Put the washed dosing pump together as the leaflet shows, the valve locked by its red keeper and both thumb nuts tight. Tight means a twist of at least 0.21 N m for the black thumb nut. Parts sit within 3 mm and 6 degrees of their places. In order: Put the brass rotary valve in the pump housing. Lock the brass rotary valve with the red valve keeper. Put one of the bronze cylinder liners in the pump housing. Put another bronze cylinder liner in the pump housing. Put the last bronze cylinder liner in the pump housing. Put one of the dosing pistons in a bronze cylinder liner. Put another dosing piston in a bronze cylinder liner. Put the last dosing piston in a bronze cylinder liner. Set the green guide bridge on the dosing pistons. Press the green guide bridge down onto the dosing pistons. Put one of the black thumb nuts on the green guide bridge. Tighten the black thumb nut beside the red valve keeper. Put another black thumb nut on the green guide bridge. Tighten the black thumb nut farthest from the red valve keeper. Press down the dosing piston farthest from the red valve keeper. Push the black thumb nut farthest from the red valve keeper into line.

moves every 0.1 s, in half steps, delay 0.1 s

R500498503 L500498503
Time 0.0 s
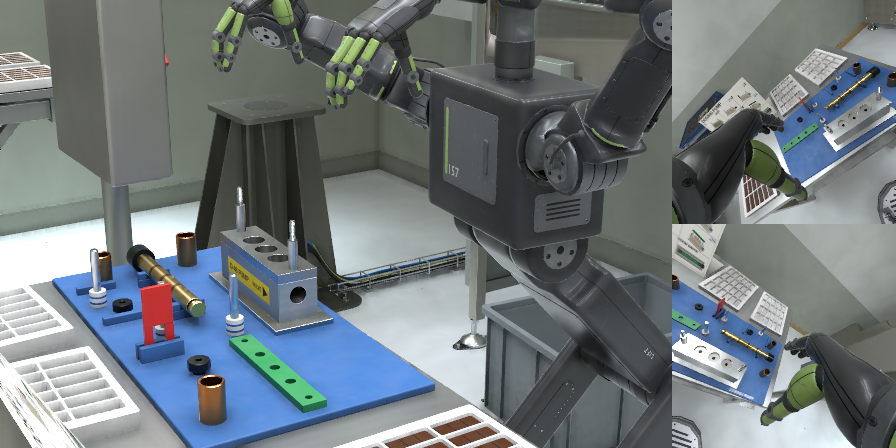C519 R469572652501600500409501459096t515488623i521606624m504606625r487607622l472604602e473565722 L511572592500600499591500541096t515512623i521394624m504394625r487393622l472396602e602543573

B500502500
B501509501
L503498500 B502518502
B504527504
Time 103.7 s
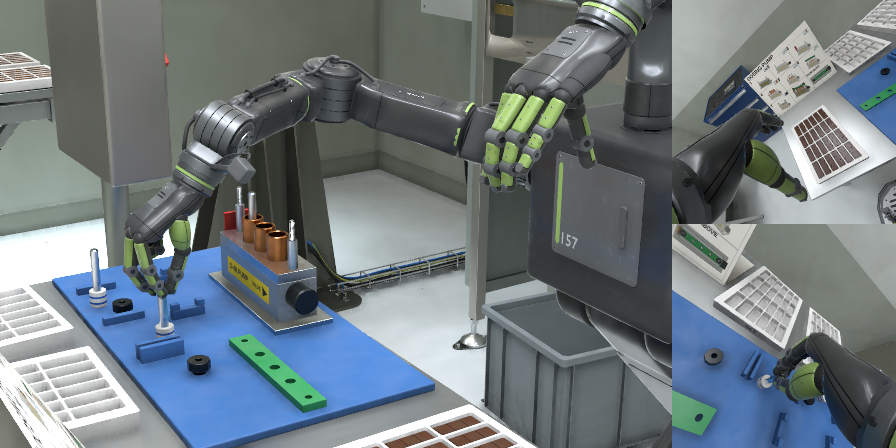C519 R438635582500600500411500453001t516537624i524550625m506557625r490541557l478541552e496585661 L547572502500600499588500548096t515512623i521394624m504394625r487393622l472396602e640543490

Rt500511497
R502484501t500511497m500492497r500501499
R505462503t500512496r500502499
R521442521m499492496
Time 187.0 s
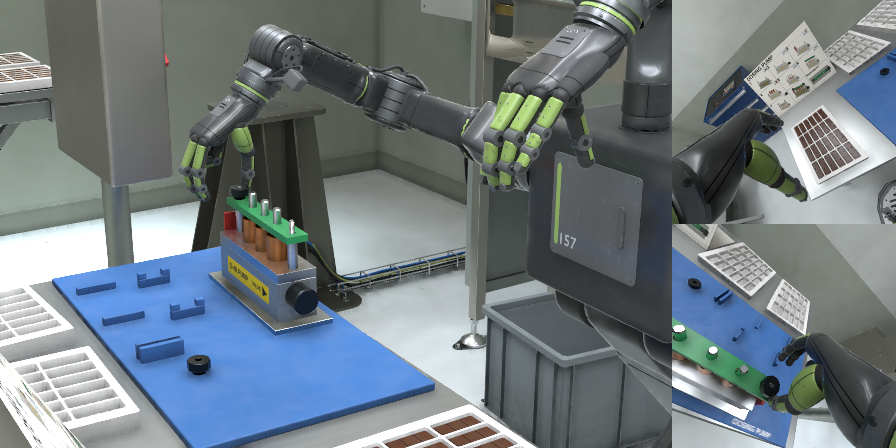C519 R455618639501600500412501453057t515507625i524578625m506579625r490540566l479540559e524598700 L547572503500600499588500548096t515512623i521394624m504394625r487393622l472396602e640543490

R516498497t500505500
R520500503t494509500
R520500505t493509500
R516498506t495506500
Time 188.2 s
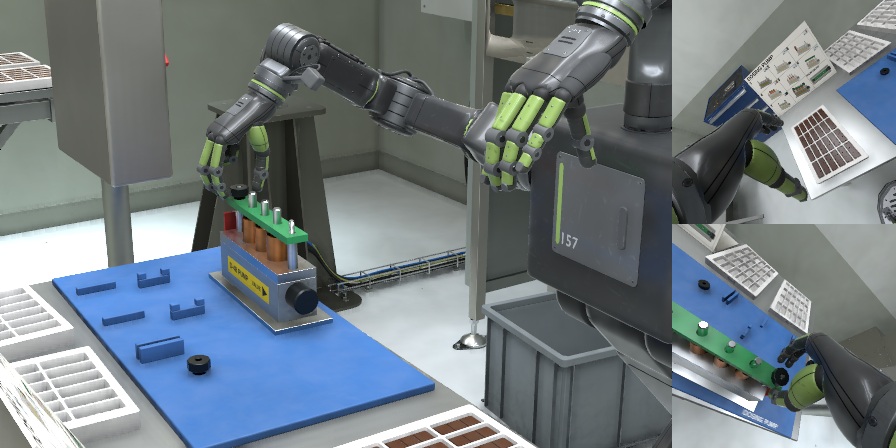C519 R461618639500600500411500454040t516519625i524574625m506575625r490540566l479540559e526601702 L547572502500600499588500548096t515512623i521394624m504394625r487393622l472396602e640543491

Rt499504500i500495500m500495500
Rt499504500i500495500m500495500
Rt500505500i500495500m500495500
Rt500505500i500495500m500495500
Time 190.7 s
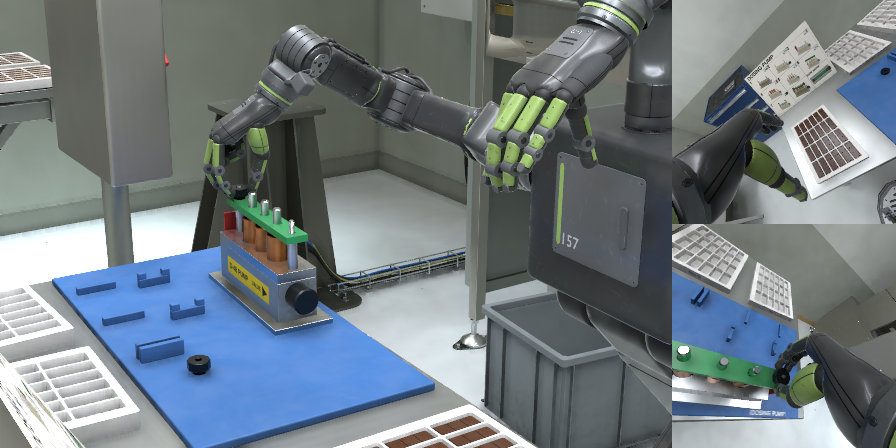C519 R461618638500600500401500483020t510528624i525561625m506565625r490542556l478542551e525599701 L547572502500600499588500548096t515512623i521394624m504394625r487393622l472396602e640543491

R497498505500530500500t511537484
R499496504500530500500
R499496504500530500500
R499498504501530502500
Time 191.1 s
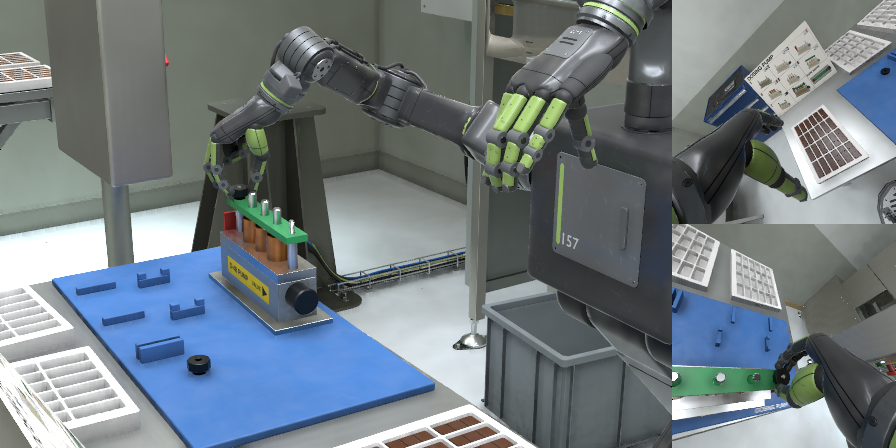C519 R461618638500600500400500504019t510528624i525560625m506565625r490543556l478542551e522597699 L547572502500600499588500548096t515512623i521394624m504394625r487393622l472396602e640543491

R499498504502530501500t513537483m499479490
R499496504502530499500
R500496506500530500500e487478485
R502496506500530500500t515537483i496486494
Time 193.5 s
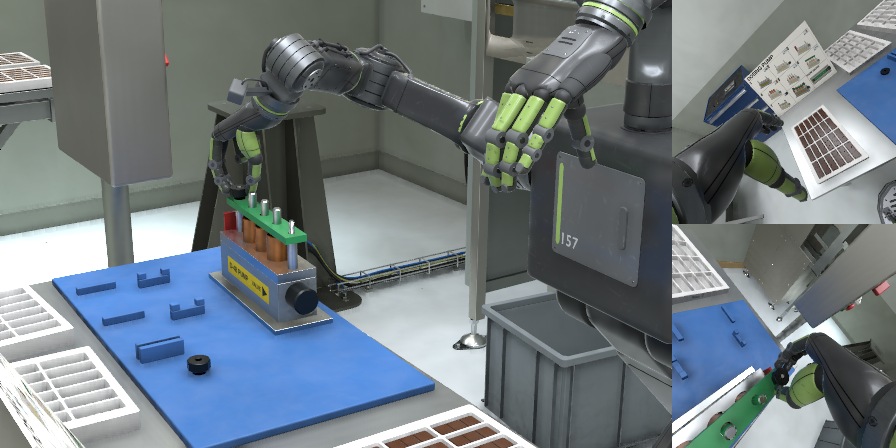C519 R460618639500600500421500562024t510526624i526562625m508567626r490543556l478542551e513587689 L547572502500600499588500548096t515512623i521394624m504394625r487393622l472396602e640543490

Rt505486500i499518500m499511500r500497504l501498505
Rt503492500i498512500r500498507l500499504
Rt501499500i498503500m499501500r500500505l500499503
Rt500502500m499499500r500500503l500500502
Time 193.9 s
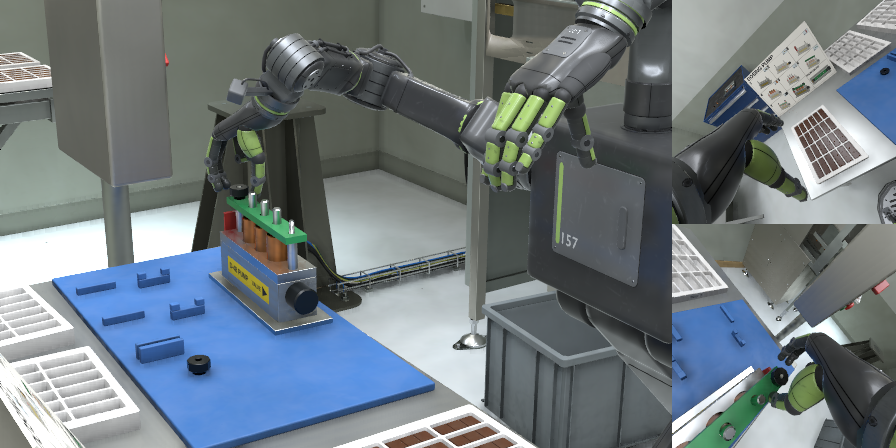C519 R461618639500600500422500562052t515513624i525580625m507579626r490540560l479540555e513587689 L547572502500600499588500548096t515512623i521394624m504394625r487393622l472396602e640543491

Rt500502500r500500502
Ri500499500r500500502l500500502
Rr500500502
Rr500500502l500500502
hold
Rl501500501
hold
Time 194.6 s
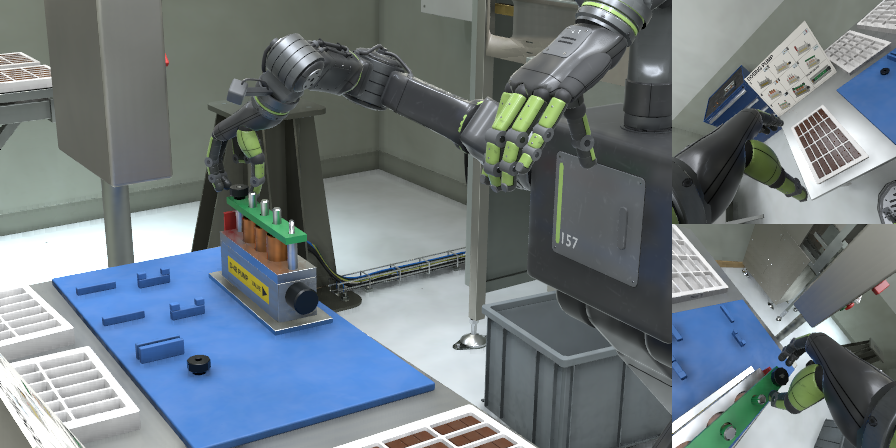C519 R461618639500600500422500562048t515515624i524578625m506578625r490541566l479539559e513587689 L547572502500600499588500548096t515512623i521394624m504394625r487393622l472396602e640543490

Rl501499501
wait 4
R502498499500484500500
R502498499500464500500
R502496499500444500500
R502496499500430500500
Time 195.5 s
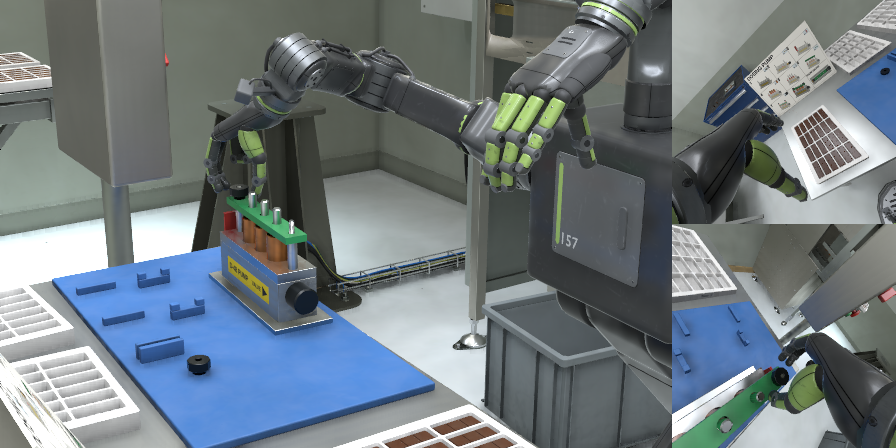C519 R461618639501600500414501551048t515515624i524578625m506578625r490541566l479539560e515589692 L547572502500600499588500548096t515512623i521394624m504394625r487393622l472396602e640543490

R502498499500426500500
R502500499502424499500
R501498498502424499500
R501498498500426500500
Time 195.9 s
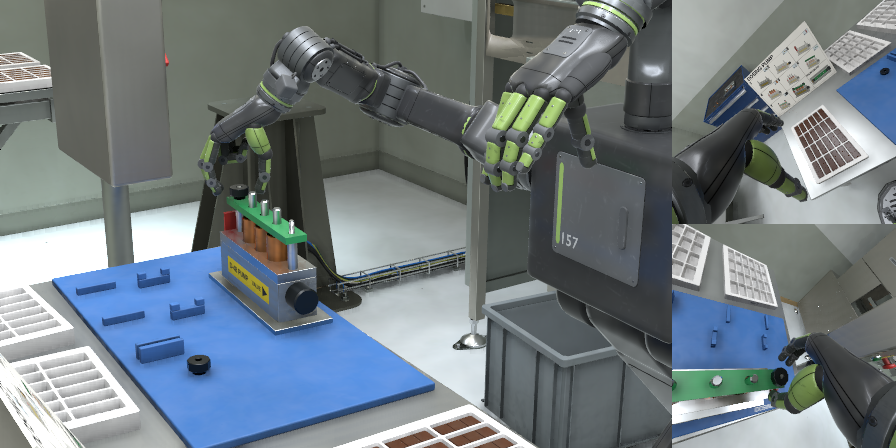C519 R461618639500600500400500499048t515515624i524578625m506578625r490541566l479539560e522597699 L547572502500600499588500548096t515512623i521394624m504394625r487393622l472396602e640543490

R501498498498440501500
R502498499498460501500
R502498499500480500500
hold
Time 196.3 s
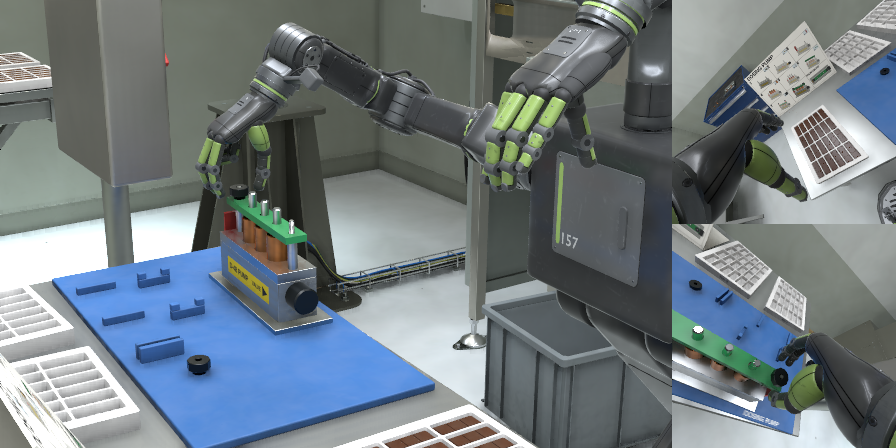C519 R461617639500600500410500457048t515515624i524578625m506578625r490541566l479539560e526601702 L547572502500600499588500548096t515512623i521394624m504394625r487393622l472396602e640543490

hold
R501498498500500500500
hold
Rt500505500i500495500m500495500
R501500498502500499500
R501500498501498498500m500495500
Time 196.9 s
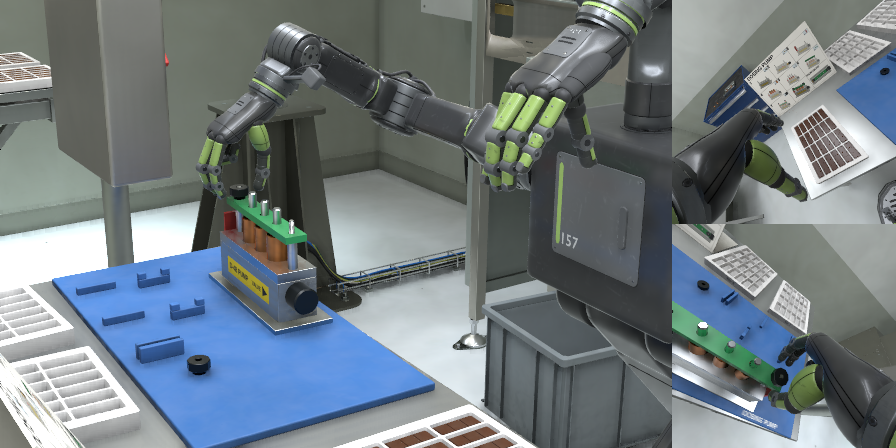C519 R461617639500600500411500454047t515516624i524578625m506577625r490541566l479539560e526601702 L547572502500600499588500548096t515512623i521394624m504394625r487393622l472396602e640543490

Rt500504500i500496500m500495500
R501498498500500500500i500496500m500495500
Rt500503500i500496500m500495500
Rt500504500i500496500m500495500
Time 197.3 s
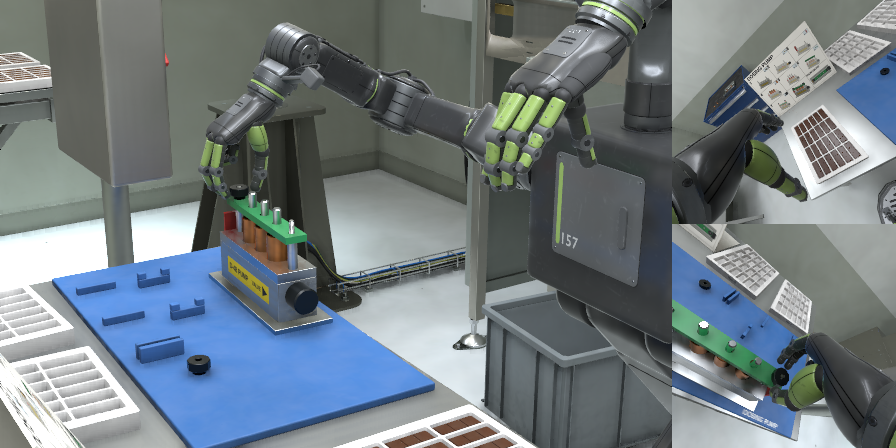C519 R461618639501600500412501453035t515521624i524571625m506570625r490541566l479539560e526601702 L547572502500600499588500548096t515512623i521394624m504394625r487393622l472396602e640543490

Rt500504500i500496500m500495500
Rt500504500i500496500m500495500
Rt500504500i500496500m500494500
Rt500499500i500496500m500499499
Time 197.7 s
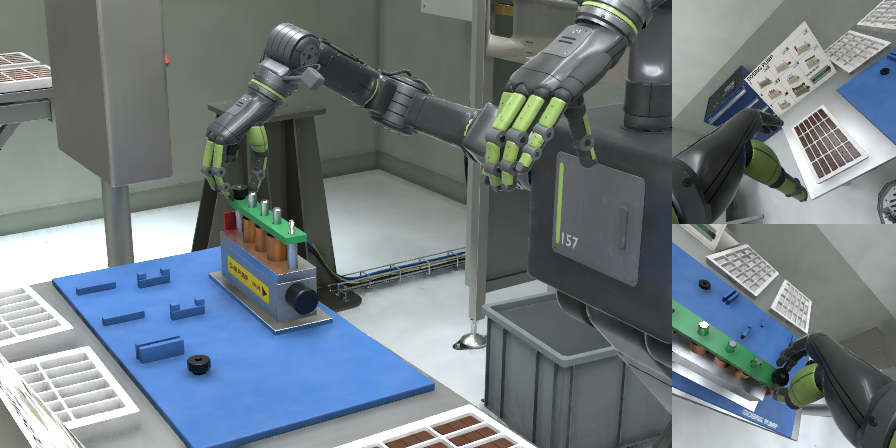C519 R461618639500600500411500453026t515525624i524567625m506565626r490541566l479539560e526601702 L547572502500600499588500548096t515512623i521394624m504394625r487393622l472396602e640543490

Ri500496500m500500499
Ri500496500
Ri500498500
R502498499t501514497i499495498m500493497r500500499l500500499
Rt502523494i498491497m499489496r500500497l500500497
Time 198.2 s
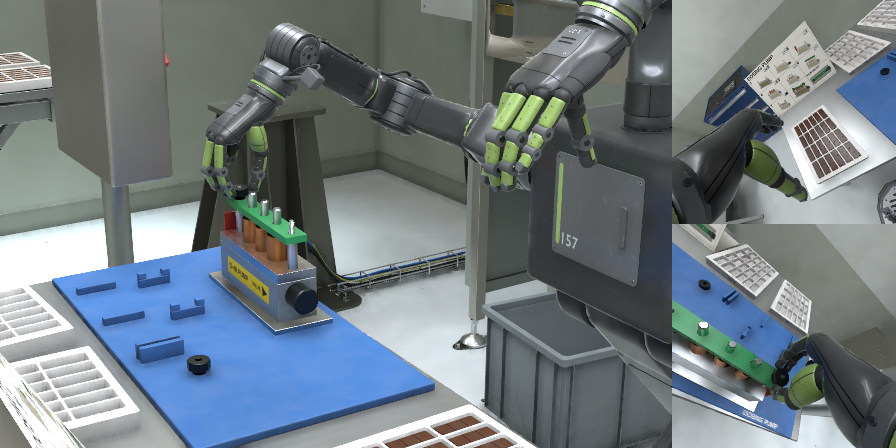C519 R461618639500600500411500453025t515524624i524562625m506565625r490541566l479539560e526601702 L547572502500600499588500548096t515512623i521394624m504394625r487393622l472396602e640543490

Rt501520494i498492497l501500497
Rt501522494i498490497m499489496r500500497
Rt502525492i498488496m500487495r500500497l501501497
hold
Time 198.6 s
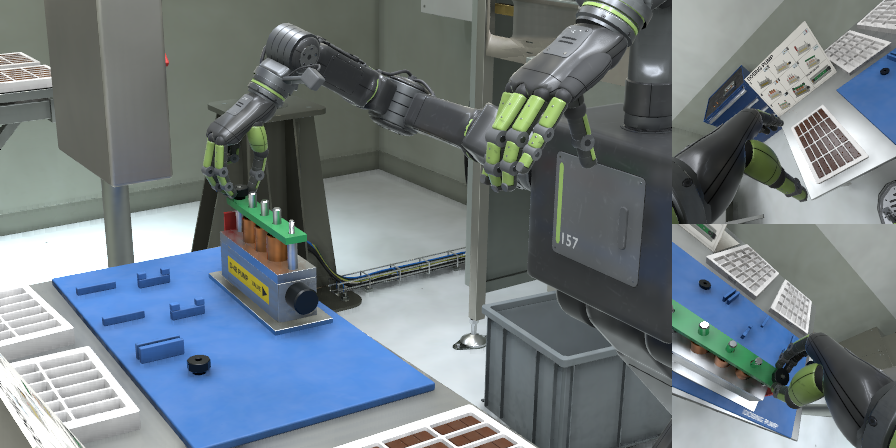C519 R461618639500600500412501453021t515527624i524562625m506564625r490540563l479539557e526601702 L547572502500600499588500548096t515512623i521394624m504394625r487393622l472396602e640543490

Rt502526491i498487495m500486494r500500497
Rr500500497l500500498
hold
Rt501526491i498487496r500501497l500500498
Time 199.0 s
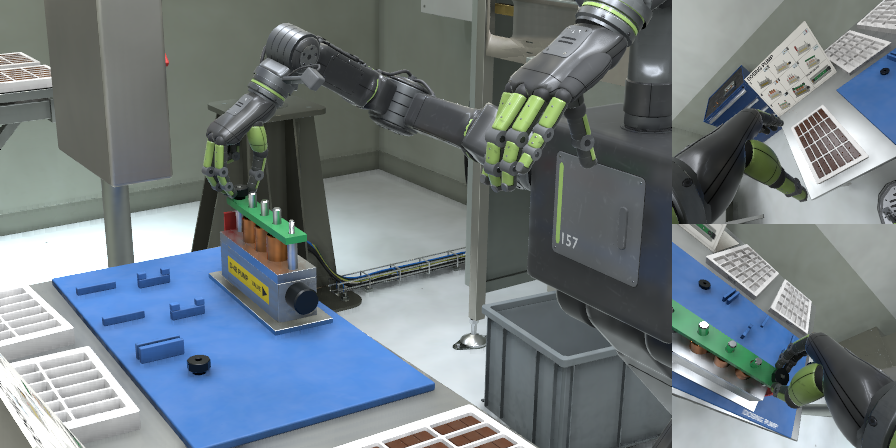C519 R461618639500600500411500454021t516527624i524562625m507564625r490540559l479540554e526601702 L547572502500600499588500548096t515512623i521394624m504394625r487393622l472396602e640543490

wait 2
Rt502529489i497486495m498484493r499501499l500501499
Rt502533487i496484494m498483493
Rt503536485i496482493m499481492
Rr500501499l500501499
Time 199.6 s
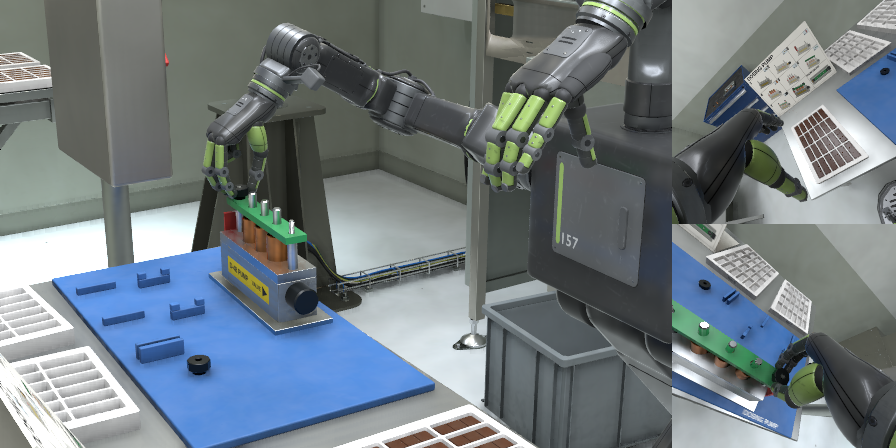C519 R461618638500600500411500453020t515527624i523561625m505564625r490542557l479541552e526601702 L547572502500600499588500548096t515512623i521394624m504394625r487393622l472396602e640543490

R500498500500506500500m500481491
R500498500500518500500t503536484r500501499
R502498499500526500500
R502498499501528502500
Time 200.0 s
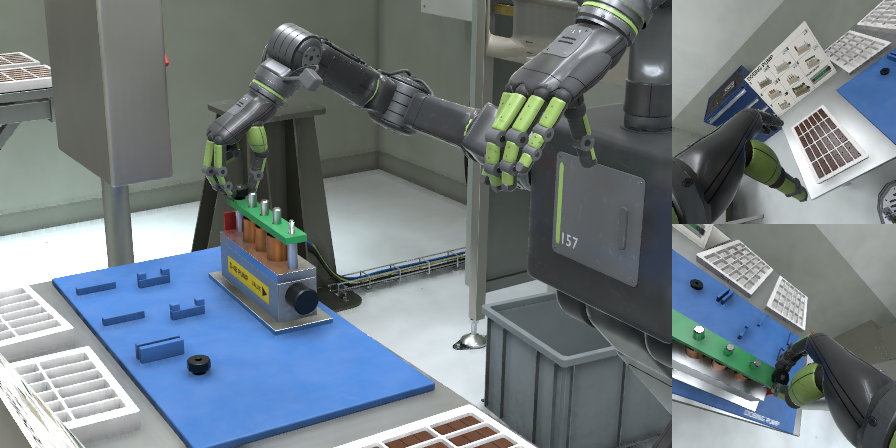C519 R461618638501600500408501461020t514527624i524561625m508564625r490543556l478542551e526600701 L547572502500600499588500548096t515512623i521394624m504394625r487393622l472396602e640543490

R501498502500528500500
R501498502500528500500
R499498502500528500500t508536485i497485494m497479490
R499498504500528500500
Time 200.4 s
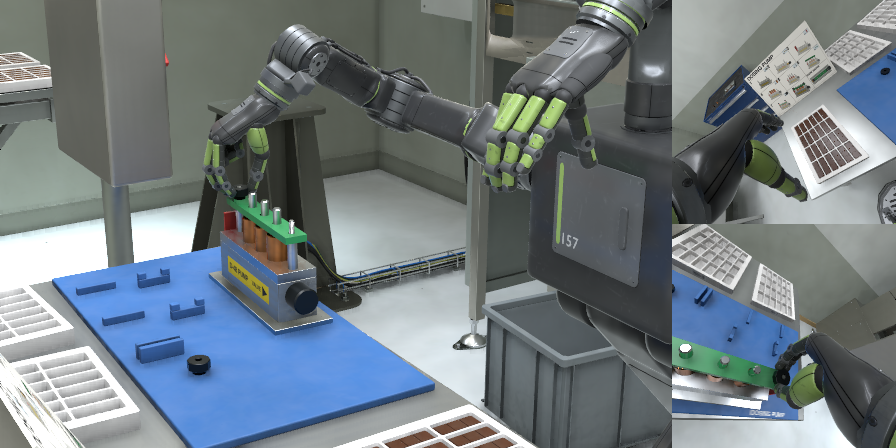C519 R461618638500600500402500481020t510528624i524559625m509565626r490543556l478542551e524599701 L547572502500600499588500548096t515512623i521394624m504394625r487393622l472396602e640543490

R499498504500528500500t512536485
R499498504502530499500
R500496506502530499500t515536484m496477489
R500496506500530500500
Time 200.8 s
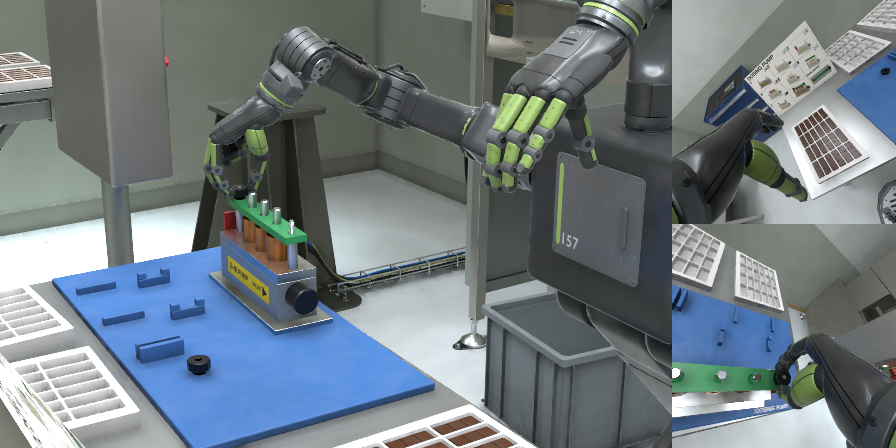C519 R461618638501600500400501501019t506528623i523558624m510565626r490543556l478542551e522597699 L547572502500600499588500548096t515512623i521394624m504394625r487393622l472396602e640543491

R500496506500526500500t518536484m494476488
R502496506500520500500t520536484
R502496508500514500500t522537484i498488495m493476487
R502496508502512499500
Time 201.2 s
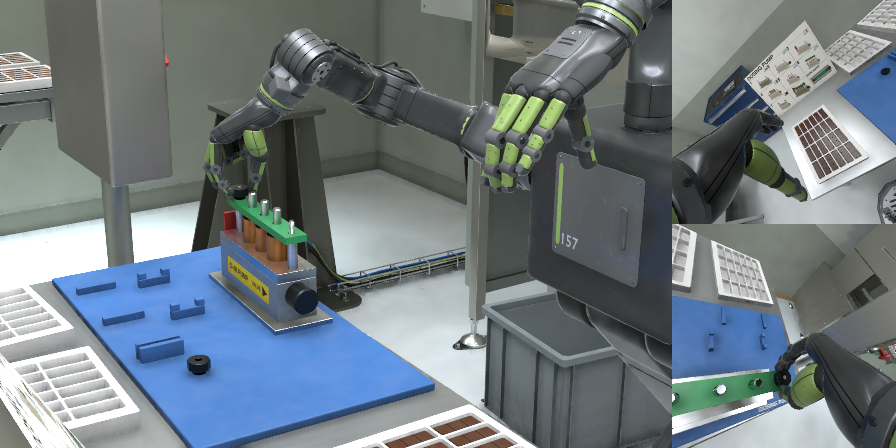C519 R461618638500600500401500516018t505528623i523558624m510566626r490543556l478542551e520595697 L547572502500600499588500548096t515512623i521394624m504394625r487393622l472396602e640543490

R502496508502512499500t523537483m497476488
R502496506500514500500m500478490
R502496506500514500500
R502498501500496500500t522537483i496487494m502480491
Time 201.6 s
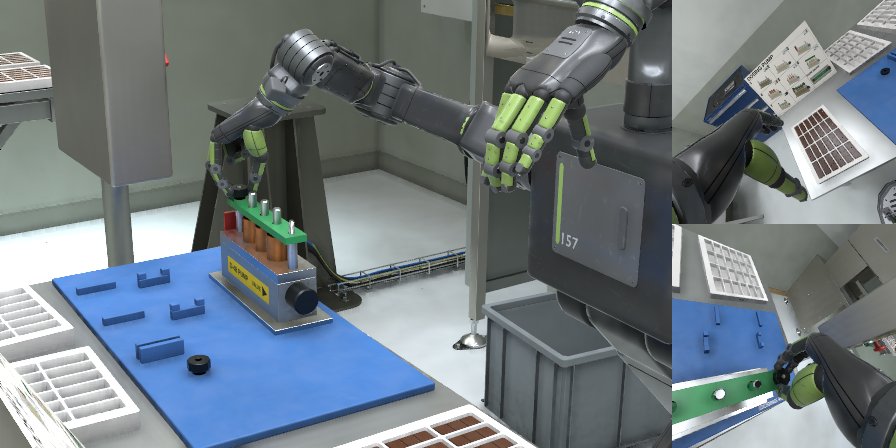C519 R461618638500600500403500523018t508529623i525558625m504565625r490543556l478542551e519595696 L547572502500600499588500548096t515512623i521394624m504394625r487393622l472396602e640543490

Ri495486494m501479490
hold
Rt520536483i495484493m499477489
hold
Rt512521494i497490497m499487495
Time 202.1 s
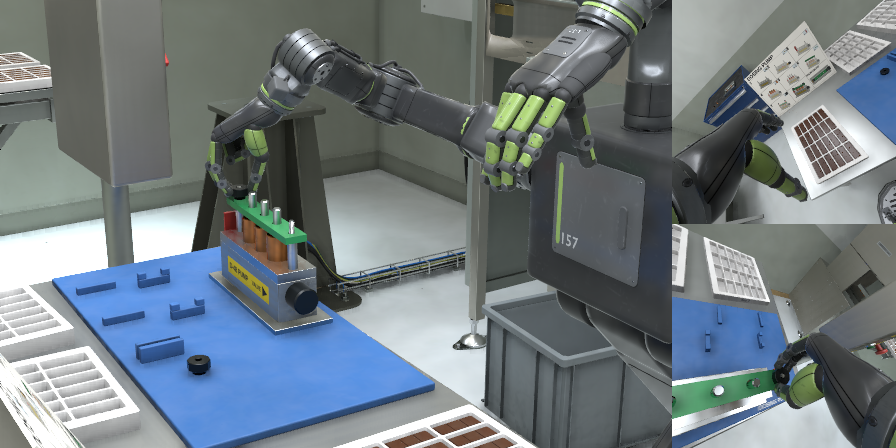C519 R461618639500600500402500519019t510529624i526560625m506565626r490543556l478542551e519595697 L547572502500600499588500548096t515512623i521394624m504394625r487393622l472396602e640543491

Rt501502500i499499500m501499500
Rt500498500i500502500m501502500
Rt501496500i500505500m501504500
Rt503492500i501511500m501508500r500499502l500499501
Rt505481500i499523500m500520499r500499504l500499504
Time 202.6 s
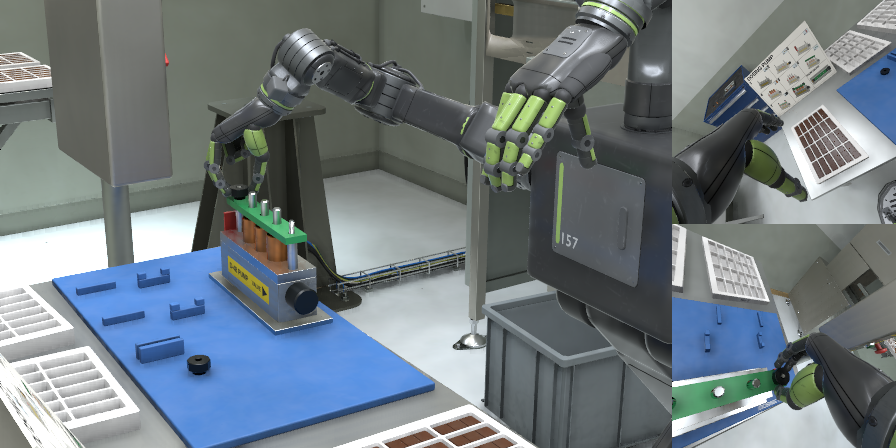C519 R461618639500600500402500520026t510525624i526564625m506568626r490543556l478542551e519595696 L547572502500600499588500548096t515512623i521394624m504394625r487393622l472396602e640543490

Rt504485500i498520499m500514499l501498506
Rt503492500i498511500m500508499r500499506
Rl500500502
Rm500499500r500500503l500500502
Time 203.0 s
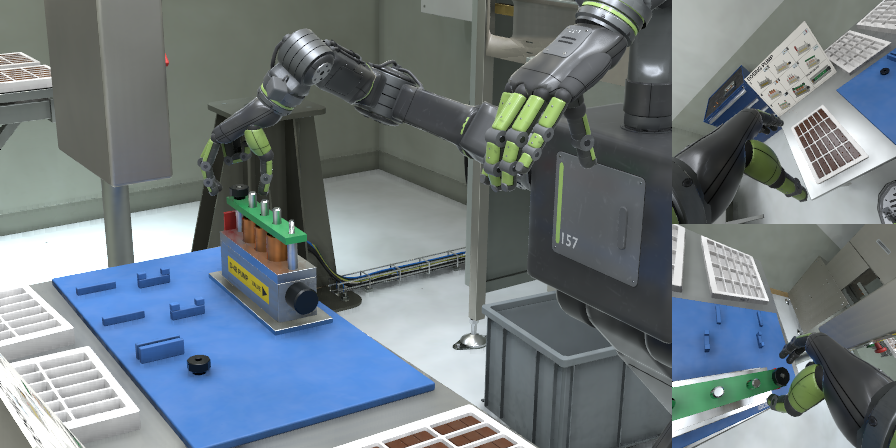C519 R461618639501600500402501520058t514510624i524584625m507583625r490541562l479539556e519595696 L547572502500600499588500548096t515512623i521394624m504394625r487393622l472396602e640543490

Ri499499500r500500502l500499502
Rr500500502l501499503
R501494498
R501488498r500500502
R500476492500498500500r500499501
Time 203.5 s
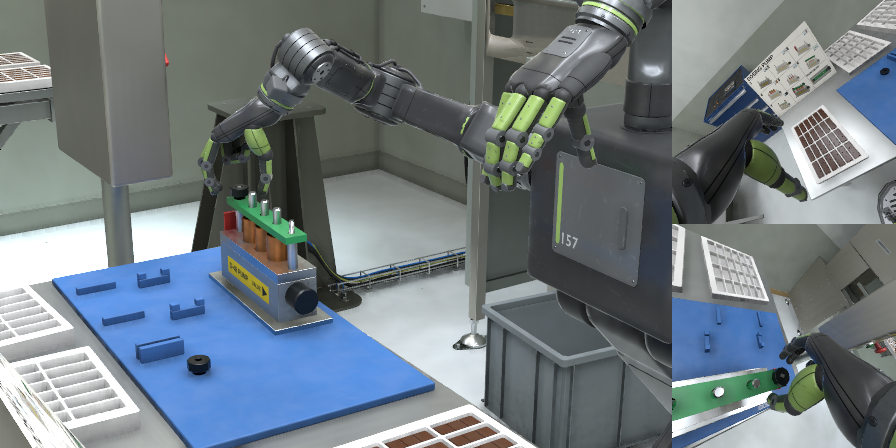C519 R461617638501600500402501520057t515511624i524583625m507583625r490541565l479539559e519595696 L547572502500600499588500548096t515512623i521394624m504394625r487393622l472396602e640543490

R500458477500496500500
R498456449502490499500
R493474410502480499500
R490500384500476500500
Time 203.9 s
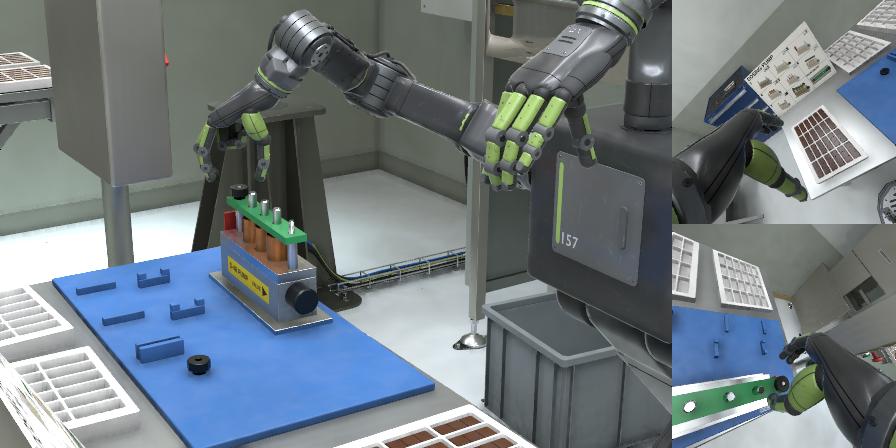C519 R460610631501600500401501514057t515511624i523583625m507582625r490540566l479539560e515590692 L547572503500600499588500548096t515512623i521394624m504394625r487393622l472396602e640543490

R490524378500474500500e458466441
R492542384500474500500
R491550390499476502500
R492558392498478501500
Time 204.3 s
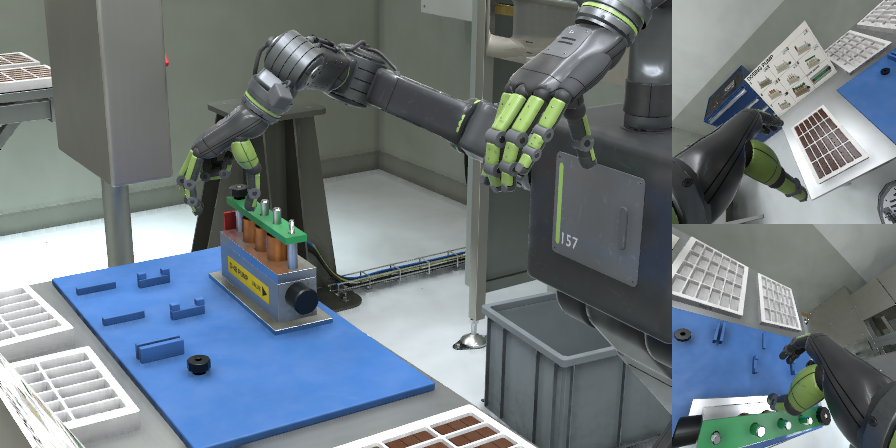C519 R457616605501600501400501495057t515511624i523583625m507582625r490540566l479539560e506583679 L547572502500600499588500548096t515512623i521394624m504394625r487393622l472396602e640543491

R492560392498478501500
R492560392498476501500
R492558392498476501500e468508424
R492558392498476501500e471512421
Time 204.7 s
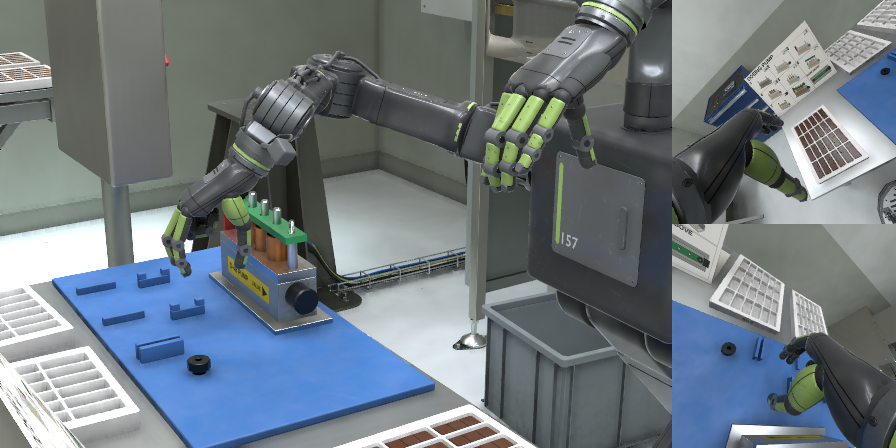C519 R455629581501600501403501478057t515511624i523583625m507582625r490540566l479539560e497584663 L547572502500600499588500548096t515512623i521394624m504394625r487393622l472396602e640543491

R492558394499478502500e475520420
R492550409499480502500e481522426
R496534437498486501500e489514449
R497516470498492501500
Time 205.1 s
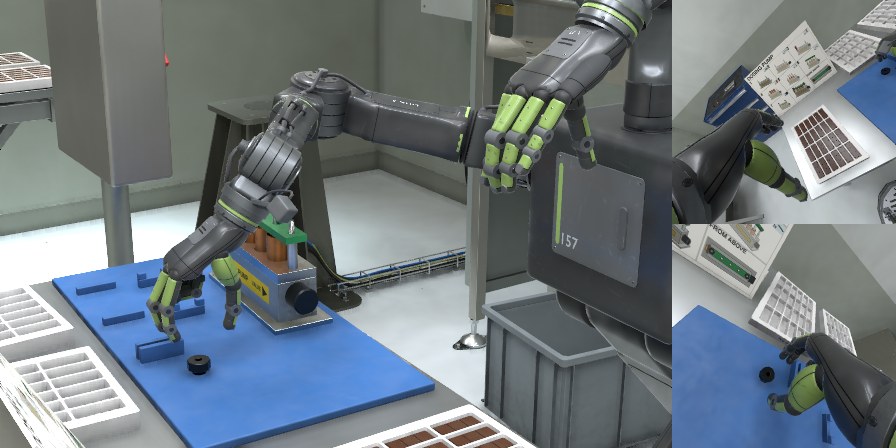C519 R453641560501600501407501463057t515511624i523583625m507582625r490540566l479539560e491588645 L547572502500600499588500548096t515512623i521394624m504394625r487393622l472396602e640543491

R500504492
hold
hold
hold
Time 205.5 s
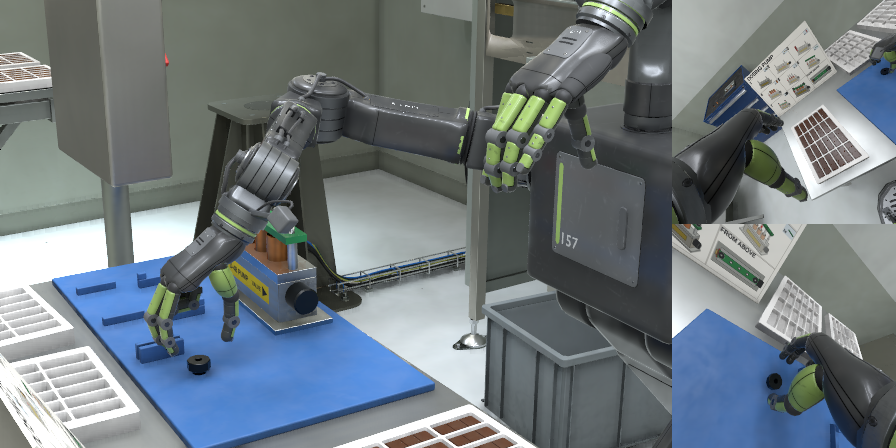C519 R453642558501600500408501461057t515511624i523583625m507582625r490540566l479539560e491588642 L547572502500600499588500548096t515512623i521394624m504394625r487393622l472396602e640543491

hold
hold
hold
R501498504
hold
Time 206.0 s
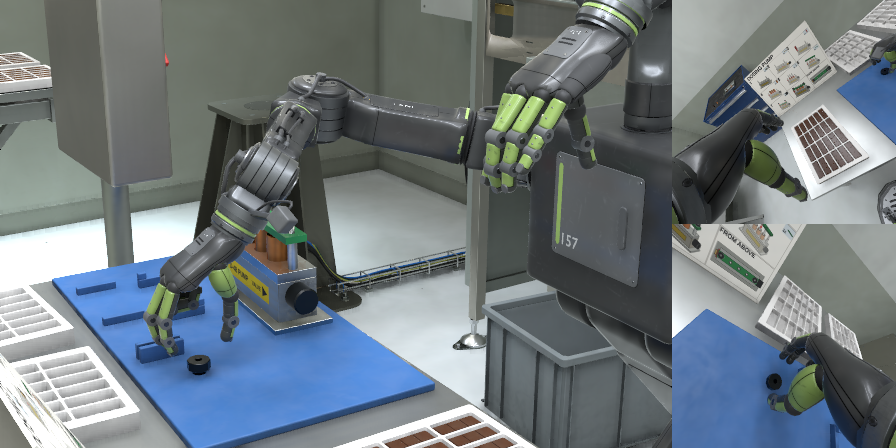C519 R453642558500600500408501461057t515511624i523583625m507582625r490540566l479539560e491588642 L547572502500600499588500548096t515512623i521394624m504394625r487393622l472396602e640543490

hold
hold
R502508506t500505500i500495500m500495500
R501518510
R500524508501498502500t500505500i500495500m500495500
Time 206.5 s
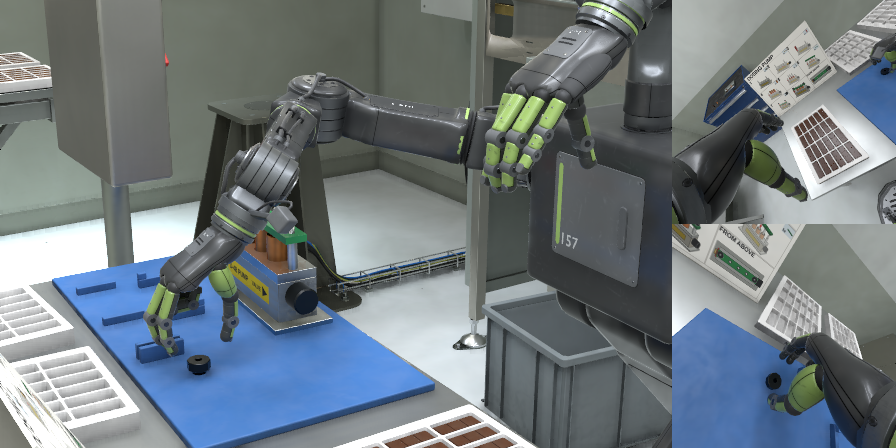C519 R453643558500600500408500461055t515512624i523582625m507582625r490540566l479539560e491589643 L547572502500600499588500548096t515512623i521394624m504394625r487393622l472396602e640543490

R500526506t500504500i500495500m500495500
R501526504t500504500i500495500m500495500
R501518502t500504500i500495500m500495500
R502508501498500501500t500503500i500495500m500495500
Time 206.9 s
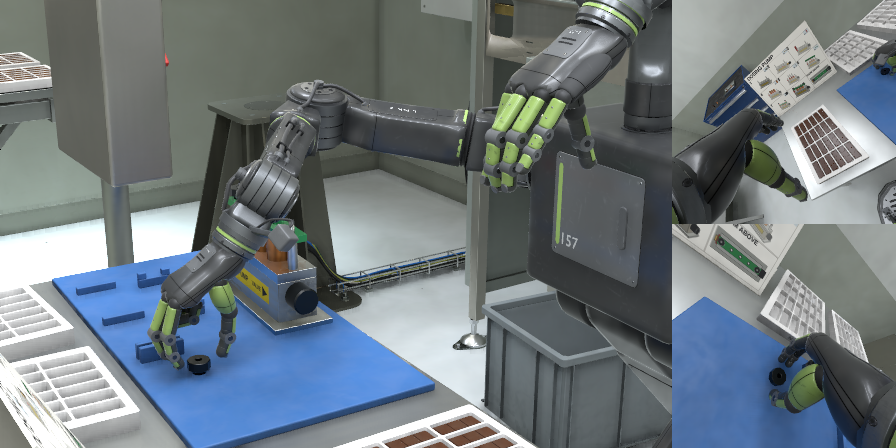C519 R452649560500600501408500460042t515517624i523575625m506575625r490540566l479539560e490592644 L547572502500600499588500548096t515512623i521394624m504394625r487393622l472396602e640543490

R502502501t500504500i500496500m500495500
Ri500495500m500495500
Rt500504500i500495500m500495500
Rt500504500i500496500m500495500
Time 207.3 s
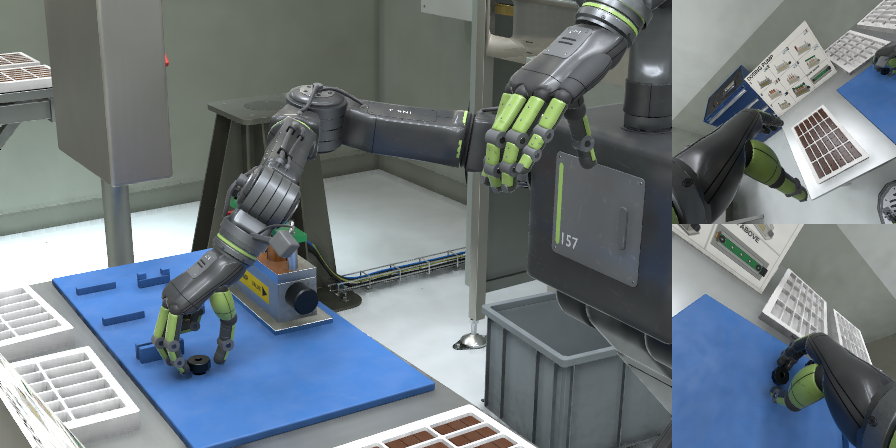C519 R453651559499600500408499460033t515522624i523569625m506569625r490540566l479539560e490593644 L547572502500600499588500548096t515512623i521394624m504394625r487393622l472396602e640543490

Rt500504500i500495500m500495500
Rt500504500i500495500m500495500
Rt500499500i500495500m500501500
Rt500503499i500499499m500499499
